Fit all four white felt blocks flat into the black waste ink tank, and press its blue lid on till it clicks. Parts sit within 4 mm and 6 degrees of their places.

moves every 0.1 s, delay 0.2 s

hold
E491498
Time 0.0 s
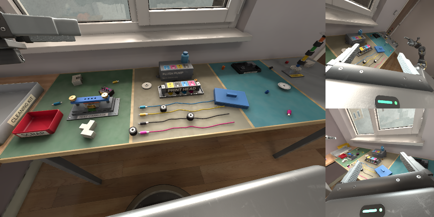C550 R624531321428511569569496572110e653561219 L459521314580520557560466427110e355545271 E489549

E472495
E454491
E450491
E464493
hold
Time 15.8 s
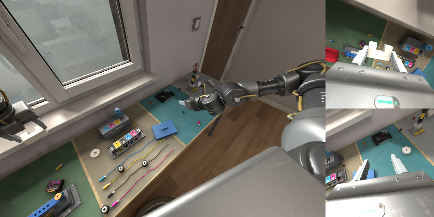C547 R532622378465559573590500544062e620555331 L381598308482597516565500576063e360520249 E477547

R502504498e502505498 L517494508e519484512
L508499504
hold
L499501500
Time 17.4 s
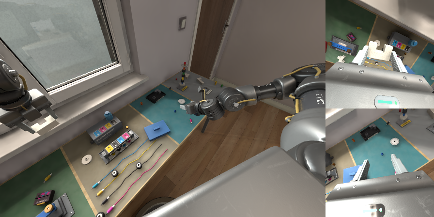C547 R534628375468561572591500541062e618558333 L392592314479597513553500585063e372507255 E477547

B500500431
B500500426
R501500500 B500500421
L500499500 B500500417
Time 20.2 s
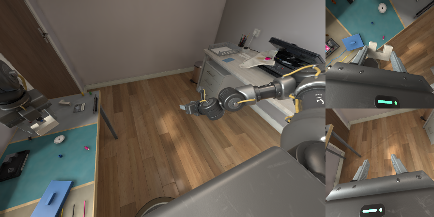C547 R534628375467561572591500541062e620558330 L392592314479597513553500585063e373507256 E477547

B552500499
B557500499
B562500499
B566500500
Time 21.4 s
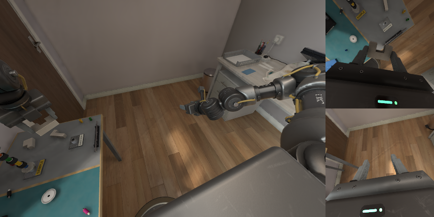C547 R534628375467561572591500541062e621558327 L392592313479597513553500585063e374507254 E477547

B573500500
B571500500
B568500500
B563500499
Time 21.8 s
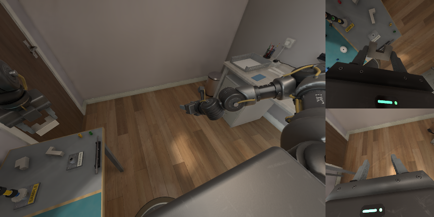C547 R534628375467561572591500541062e621558327 L392592313479597513553500585063e374507254 E477547

B558500499
B553500500
B547500500
B542500500
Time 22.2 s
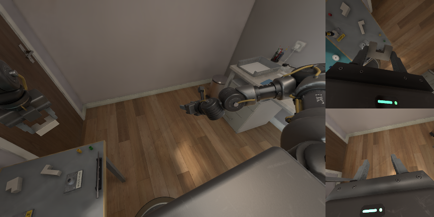C547 R534628375467562572591500541062e621558328 L392592313479597513553500585063e374507255 E477547

B535500500
B528500500
B521500500
B514500500
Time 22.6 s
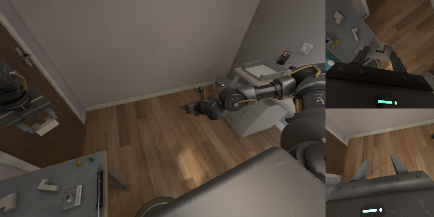C547 R534628374467562572591500541062e621558329 L392592313479597513553500585063e373507256 E477547

hold
B502500503
B500500509
B500500518
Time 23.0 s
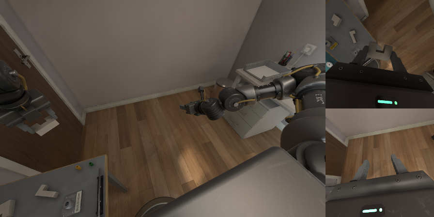C547 R534628375467562572591500541062e620558330 L392592313479597513553500585063e372507257 E477547

B499500526
R498500500 L498501499 B500500534
L498500498500499500500 B500500541
B500500548
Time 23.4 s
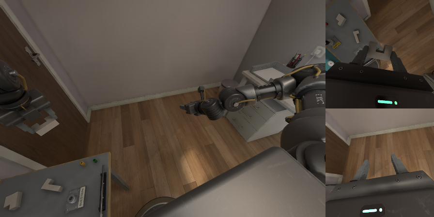C547 R534628375467561572591500541062e621558329 L392592313479597513553500585063e373507259 E477547

R499500500 B500500553
B500500560
R499500500 B500500565
B500500572
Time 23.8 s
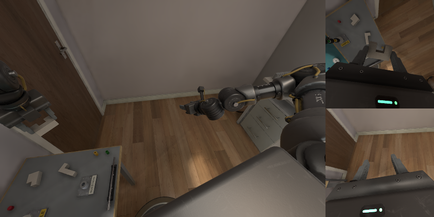C547 R533628375467561572591500541062e622558329 L392592313479597513553500585063e373507260 E477547

R499499499 L499500499 B500500576
B500500580
B500500582
B500500585
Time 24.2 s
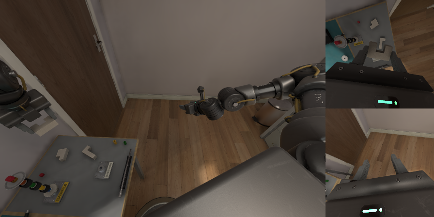C547 R533628375467561572591500541062e622558328 L392592313479597513553500585063e373507261 E477547

R500500500 B500500587
L500500499 B500500588
B500500590
R499499499 B500500589
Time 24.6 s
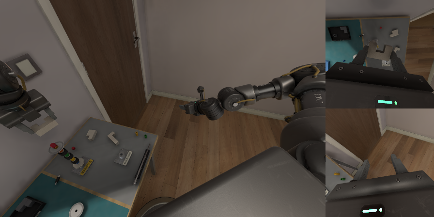C547 R533628375467561572591500541062e623558328 L392592313479597513553500585063e373507261 E477547

B500500588
B500500586
B500500585
B500500581
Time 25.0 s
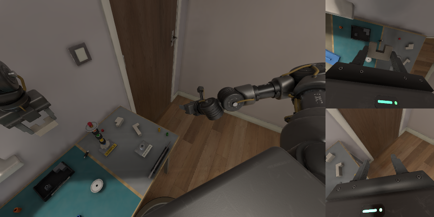C547 R533628375467561572591500541062e623558328 L392592313479597513553500585063e373507261 E477547

B500500577
R501500500 B500500573
L501499500 B500500569
B500500563
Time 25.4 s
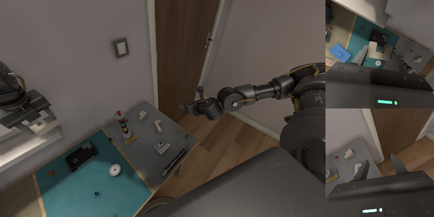C547 R533628375467561572591500541062e622558328 L392592313479597513553500585063e373507261 E477547

B500500556
B500500550
B500500543
R501500499 L501500500 B500500536
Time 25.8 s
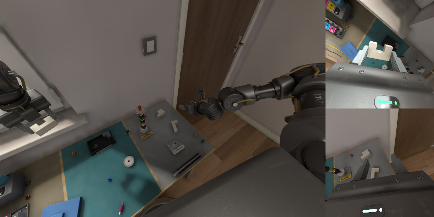C547 R533628375467561572591500541062e621558329 L392592313479597513553500585063e373507260 E477547

B500500529
L501500501 B500500521
R501499500 B500500512
R502500500 L501500501
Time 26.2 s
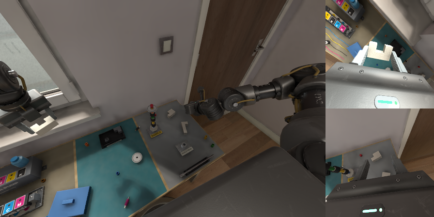C547 R533628375468561572591500541062e620558330 L392592313479597513553500585063e373507259 E477547

hold
hold
hold
hold
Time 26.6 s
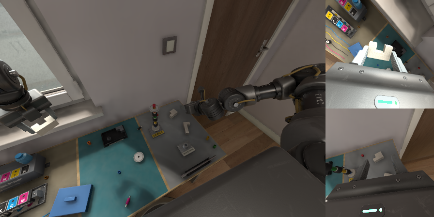C547 R534628375467561572591500541062e620558331 L392592313479597513553500585063e372507258 E477547

hold
E510502
E535506
E568512
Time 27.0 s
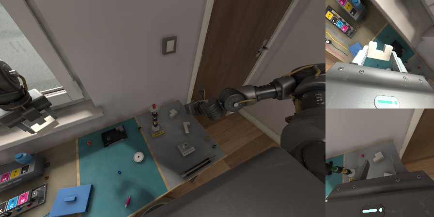C547 R534628375467561572591500541062e620558331 L392592313479597513553500585063e372507258 E477547

E598517
E612519
E606518
E579514
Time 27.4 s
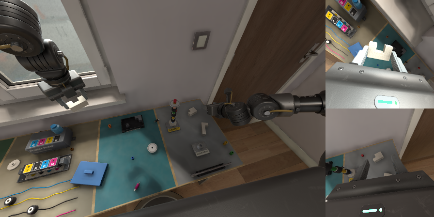C550 R571627361488561578599500515062e643557296 L418591340483597518573500568063e385506291 E493550

hold
hold
hold
hold
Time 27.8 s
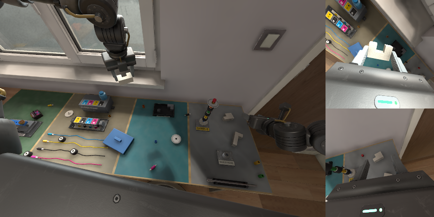C553 R610626332513561578599500483062e656556248 L458590361490597522591500541063e411505326 E511553

hold
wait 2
R500508497500502500497 L504507501500499500500e507498501
R501519494499505500500 L509515502500497500500e516498504
R502537489497511501500 L516525504500491500500e526506510
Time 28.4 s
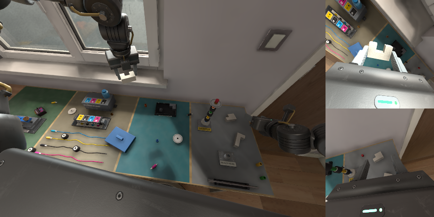C553 R611626331514561578598500481062e657556245 L460590361490597522592500540063e412505327 E512553

R503548486497516501500 L522532505500485500500
R502556484496519501500 L525539506500481500500
R502554485496518501500 L525540506500480500500
R501542489498513501500 L525539506500480500500
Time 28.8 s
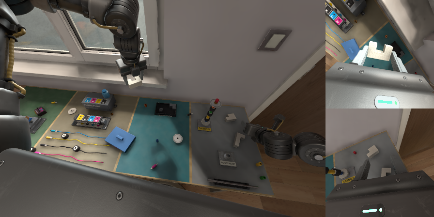C553 R612641326526564572594500466059e654564251 L467600363487597520585500553063e421507331 E512553

R501528493499508501500 L525538505501480500500
R501513497 L526538504501480500500
L527539504501479499500
L526539505500480499500e536533506
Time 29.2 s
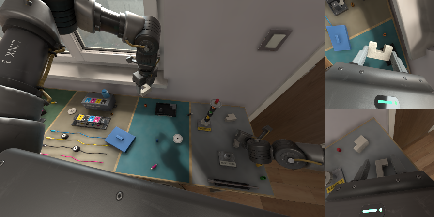C553 R612656322537567565587500450059e649574259 L477616365481597516567501574063e436519337 E512553

L526539505500480500500e538534503
L526539505500480500500e539535500
L526540505501479500500
L524540505501480500500
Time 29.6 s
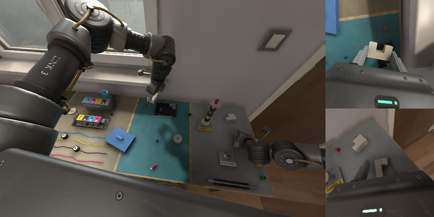C553 R612657322537567565587500450059e649574259 L487632367478597510543501590063e452533340 E512553

L523539504501481500500
L518536503501485499500
L514532502501490499500
L507523502500495500500
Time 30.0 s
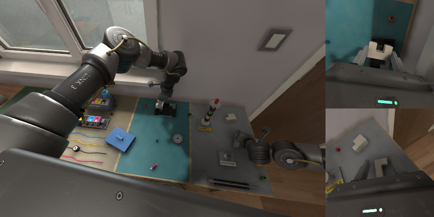C553 R612657322537567565587500450059e649574259 L497648369476597504517500599063e467549338 E512553

L503515501500498500500
L500507501
hold
hold
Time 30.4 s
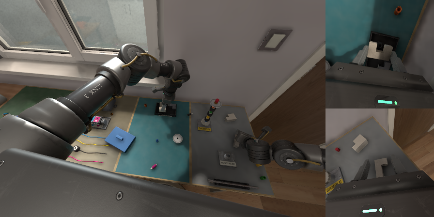C553 R612657322537567565587500450059e649574259 L500657370476597502510500599063e474559335 E512553

hold
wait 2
L499500500
L499502500
L499504500
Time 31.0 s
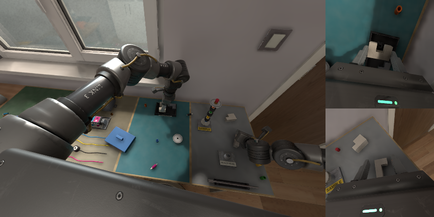C553 R612657322537567565587500450059e649574259 L500657370476597503510500599063e474560335 E512553

L500505500
L500505500
L500506500
L500506500
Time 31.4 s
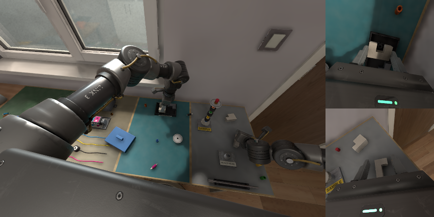C553 R612657322537567565587500450059e649574259 L499658370476597503510500599063e474561335 E512553

L500506500
L500505500
L500505500
L500505500
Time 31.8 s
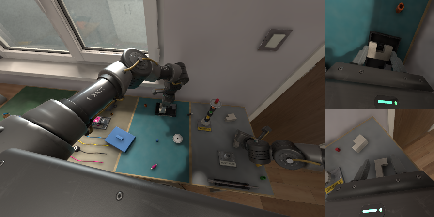C553 R612657322537567565587500450059e649574259 L499660370476597503510500599063e475563335 E512553

L499506500
L499506500
L500506500
L500507499
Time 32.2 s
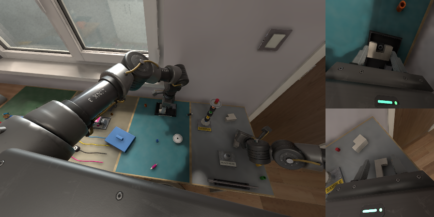C553 R612657322537567565587500450059e649574259 L499662370476597503510500599063e476564334 E512553

hold
L500503500
L500500500
hold
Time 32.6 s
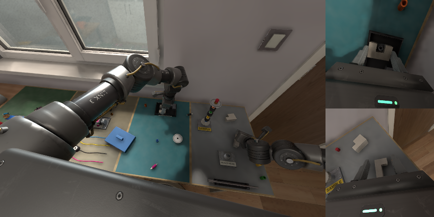C553 R612657322537567565587500450059e649574259 L499664370476597503510500599063e476566334 E512553

hold
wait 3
L500500500500500500515
hold
hold
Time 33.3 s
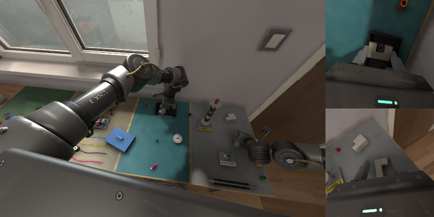C553 R612657322537567565587500450059e649574259 L499664370476597503510500599063e476566334 E512553

hold
hold
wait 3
R501504503
R503509506
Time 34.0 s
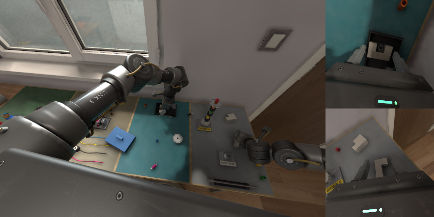C553 R612657322537567565587500450059e649574259 L499664370476597503510500599078e476566334 E512553

R503513507
R502513506
R502512503
R501510501
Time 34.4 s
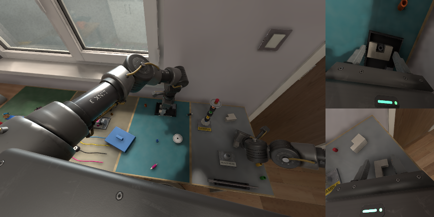C553 R613661324537567565587500450059e648575261 L499664370476597503510500599078e476566334 E512553

hold
R500502500
hold
hold
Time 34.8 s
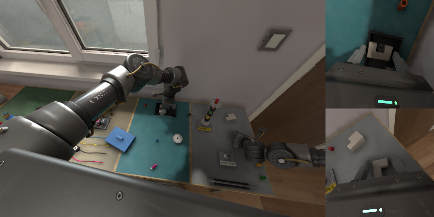C553 R614664325537567565587500450059e646576264 L499664370476597503510500599078e476566334 E512553

hold
R500500500500500500474
hold
hold
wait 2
